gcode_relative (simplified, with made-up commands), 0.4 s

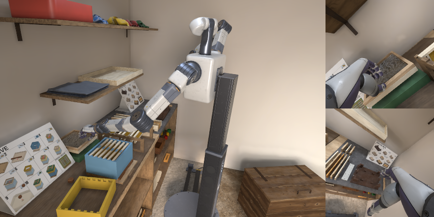R 411 -470 462, 0 0 -100, 100 0 0, 96, tips 15 -12 123, 21 106 124, 4 106 125, -13 107 122, -28 104 102. L 667 420 134, 41 8 -91, -90 -12 -42, 23, tips 15 -28 125, 21 -65 125, 4 -66 125, -13 -67 122, -28 -69 109. Base. Camera -354 1207 835, 46 -81 -36, -86 -51 5

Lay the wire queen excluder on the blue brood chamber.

T2 G91 G1 X-0.6 Y0.4 Z-16.1 A0.0 B0.0 C0.0 S22.6
